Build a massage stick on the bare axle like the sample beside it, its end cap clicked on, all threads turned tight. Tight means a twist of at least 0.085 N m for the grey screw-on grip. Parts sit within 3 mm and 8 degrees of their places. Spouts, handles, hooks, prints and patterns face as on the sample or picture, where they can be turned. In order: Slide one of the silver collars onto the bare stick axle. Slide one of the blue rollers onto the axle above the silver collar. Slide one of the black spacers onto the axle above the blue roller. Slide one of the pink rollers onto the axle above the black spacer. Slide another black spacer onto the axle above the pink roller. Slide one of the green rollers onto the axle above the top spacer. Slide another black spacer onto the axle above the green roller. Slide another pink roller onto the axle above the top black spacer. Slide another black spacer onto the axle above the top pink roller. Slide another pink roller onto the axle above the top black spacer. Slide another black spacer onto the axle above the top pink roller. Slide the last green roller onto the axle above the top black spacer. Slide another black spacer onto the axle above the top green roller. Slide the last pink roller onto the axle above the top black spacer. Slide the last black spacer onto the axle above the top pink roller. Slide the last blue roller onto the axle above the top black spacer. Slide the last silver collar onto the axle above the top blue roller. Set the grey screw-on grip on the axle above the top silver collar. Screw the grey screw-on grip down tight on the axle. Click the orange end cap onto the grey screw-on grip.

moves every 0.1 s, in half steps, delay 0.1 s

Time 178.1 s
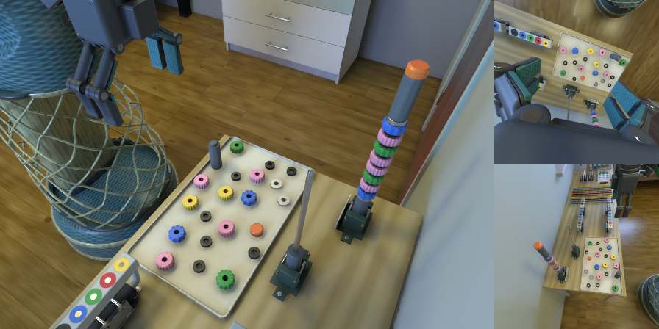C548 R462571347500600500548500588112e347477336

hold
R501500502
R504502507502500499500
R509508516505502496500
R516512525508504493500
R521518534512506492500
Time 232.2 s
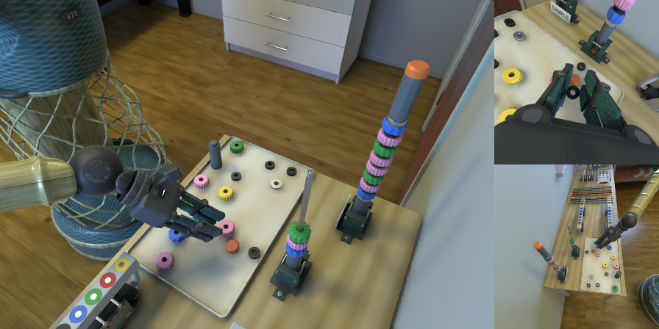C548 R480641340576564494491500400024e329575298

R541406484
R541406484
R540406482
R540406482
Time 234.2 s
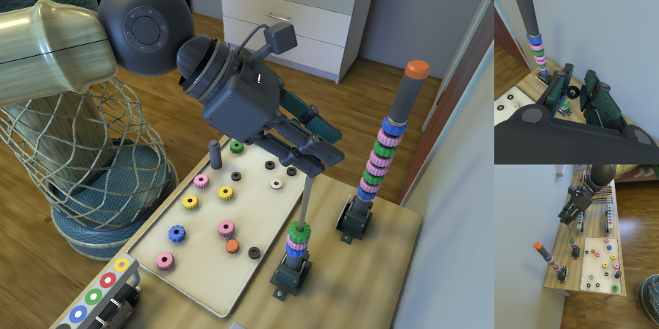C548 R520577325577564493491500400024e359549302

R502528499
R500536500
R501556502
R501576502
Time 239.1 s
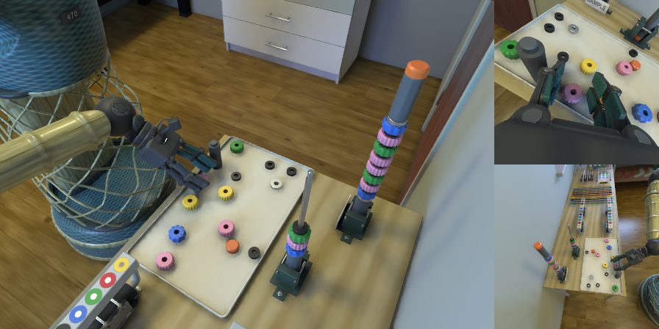C548 R470657382575564483478500403051e351594302

hold
R498500501500502500478
hold
hold
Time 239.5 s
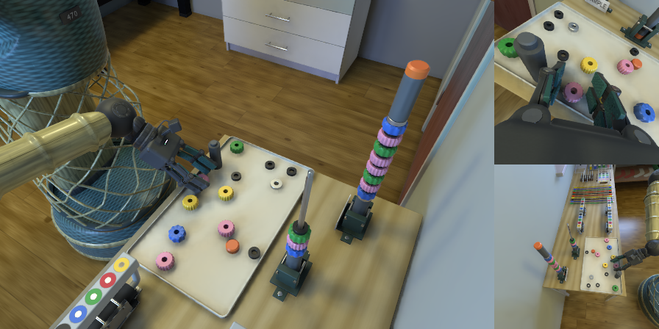C548 R469657382575564482477500403036e351594302

hold
R502496499
R503474497
R508448491500498500490
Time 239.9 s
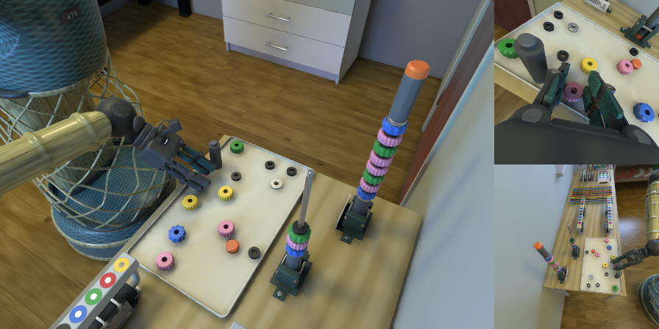C548 R470655381575564482477500403036e351593302

R518426476
R530414460499496502500e482448489
R537412449e480446489
R540414444500496500500
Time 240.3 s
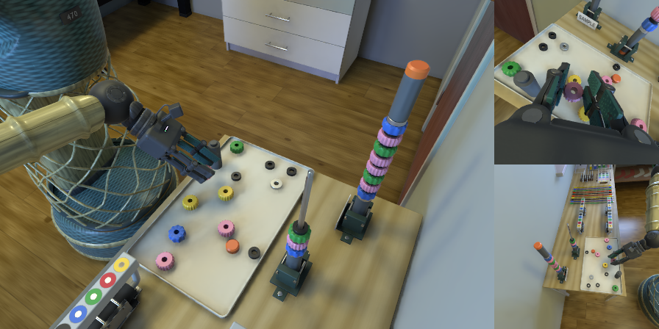C548 R475638373574565484479500402035e348582299

R541416442
R539418442499496498500
R541418442499496498500
R542418439500496500500
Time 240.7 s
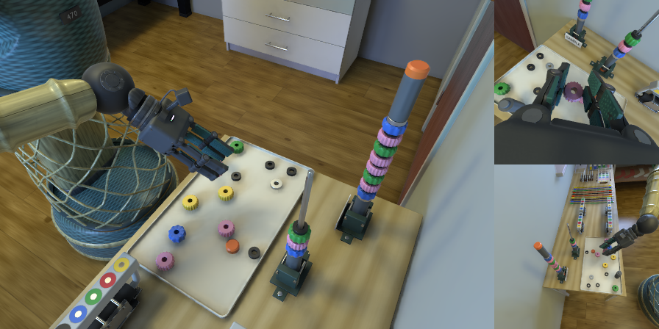C548 R484620361576564486482500402035e344570298

R542418439500496500500
R541418442500496500500e498470501
R541418442500496500500
R540420440499496498500
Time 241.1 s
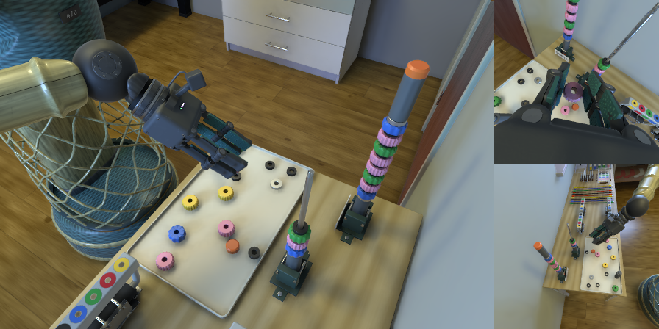C548 R494602347575565489485500401035e343562298

R541420442499496498500
R541418442500496500500
R545420443498496501500e520476504
R552426445
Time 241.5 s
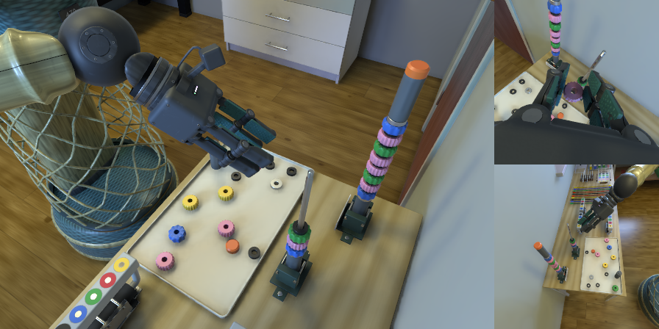C548 R503584334576564492489500401035e346555299

R565442453499498498500
R574458461499498498500
R565484479
R545500491
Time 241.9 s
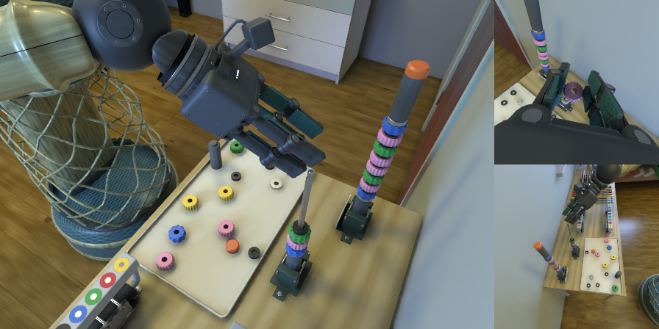C548 R518575325576564493491500400035e357551301

R522504498
R504502501500500500500
hold
hold
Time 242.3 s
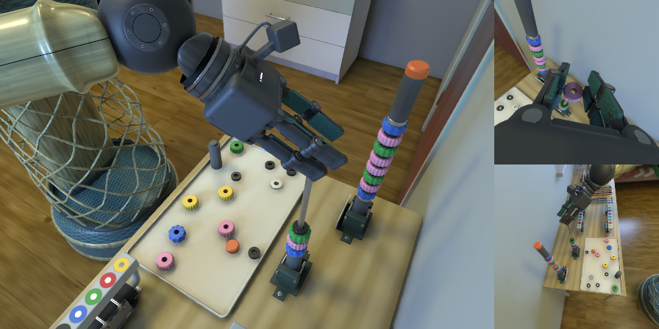C548 R520576325576564493491500400035e360551302

hold
R501500502
R501500502
hold
R501500502
hold
R501500502
hold
R501504502
R499512502
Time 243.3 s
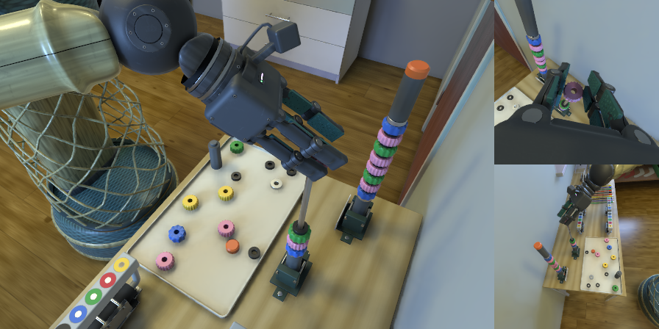C548 R520576325576564493491500400035e360551302

R499520502
R499528502500498500500e497520497
R501540502500496500500
R500560500500496500500
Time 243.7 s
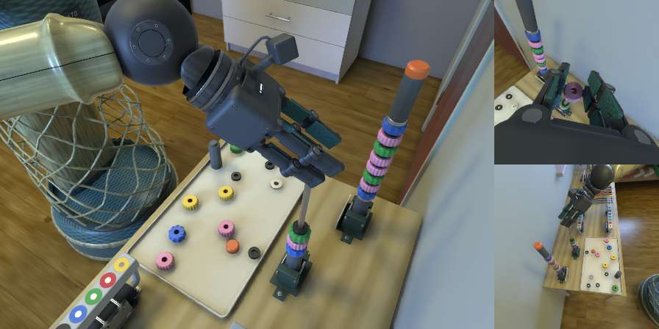C548 R520581325576564494492500400035e360555301

R501578502500494500500
R501590502500490500500
R501592502500490500500
R501586502500492500500e495540497
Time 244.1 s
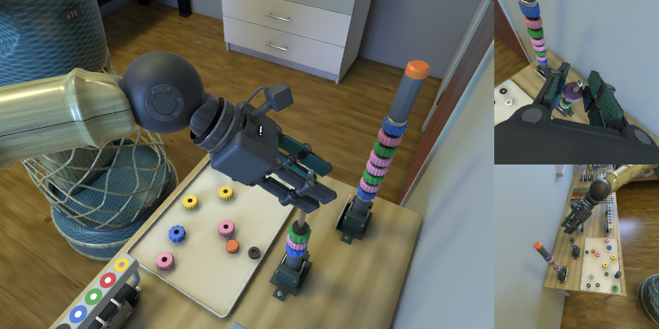C548 R520599325576564498497500400035e359561301

R499568502500494500500
R499548502500496500500
R500524500500498500512
R501508502
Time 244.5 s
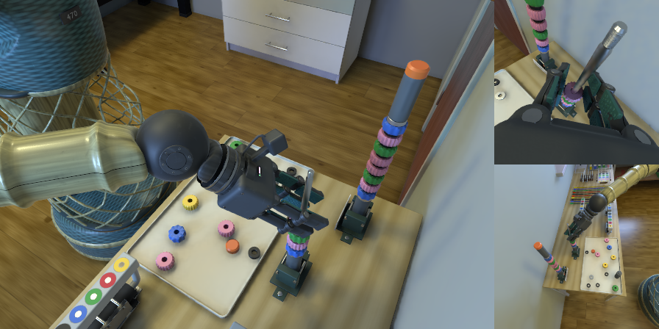C548 R520613325577564501501500400035e359567300

R501500502
hold
hold
hold
hold
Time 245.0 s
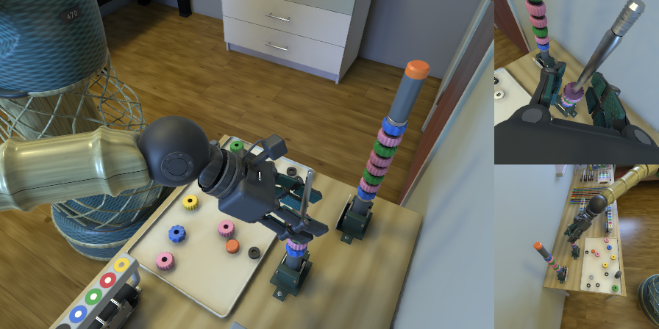C548 R520613325577564501501501400048e359567300

hold
R500498500
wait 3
R478496502
R454498501498502501492
R437512504500506500500
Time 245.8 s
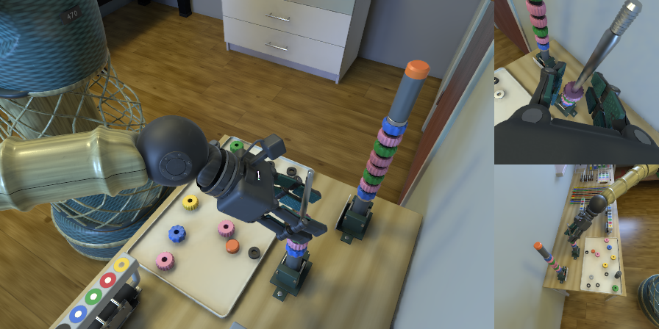C548 R517613325576564501501500400048e354566300

R432532510500514500500
R444560517500522500500
R463580522500530500500e487550500
R479592527500532500500e514560504
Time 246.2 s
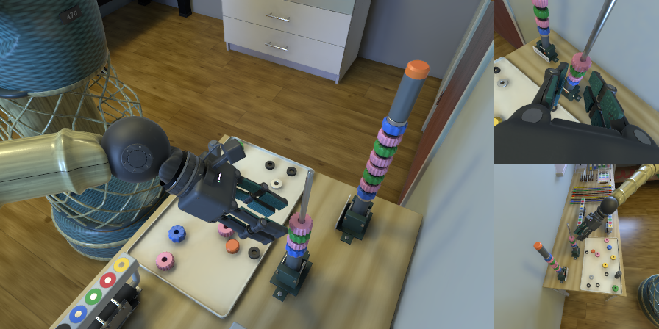C548 R504622328576564491488500401040e346572299

R489592526500532500500e529560508
R493588525500532500500
R494580523500528500500
R495560518500520500500
